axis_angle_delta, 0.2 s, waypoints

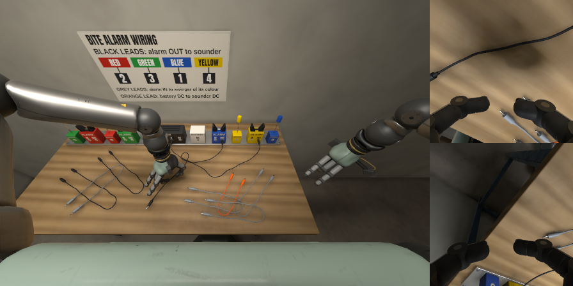R 426 -449 128, 9 15 -98, -64 77 6, 25, tips 0 -22 129, 23 102 129, 0 20 131, -23 103 129. L 395 184 68, -14 -3 -99, 52 -85 -5, 25, tips 0 22 129, 23 -102 129, 0 -20 131, -23 -102 130. Base. Head 0 52. Camera 130 -2 661, 62 0 -79, 0 -100 0

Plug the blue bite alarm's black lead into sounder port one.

right position: 0.0 0.0 0.0; rotation: -0.41 0.23 -0.88 0.2; thumb: 0.0 0.0 0.0; index: 0.0 0.0 0.0; middle: 0.0 0.0 0.0; ring: 0.0 0.0 0.0
left position: -1.9 2.4 0.0; rotation: 0.00 0.04 -1.00 15.0; gripper: 2.5; thumb: 0.0 0.0 0.1; index: 0.0 0.0 0.0; middle: 0.0 0.0 0.0; ring: 0.0 0.0 0.0
base: 0.0 0.0 0.0
head: -0.2 0.1
